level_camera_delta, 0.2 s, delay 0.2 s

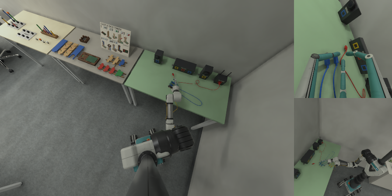R 297 1050 663, 6 44 90, 88 -45 16, 23, tips 0 -18 200, 15 9 199, -16 9 200. Base. Camera 1099, 0 92 40, 100 0 0

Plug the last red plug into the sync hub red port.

R504473516502506500501t500500500i500500501m500500500 B500500500
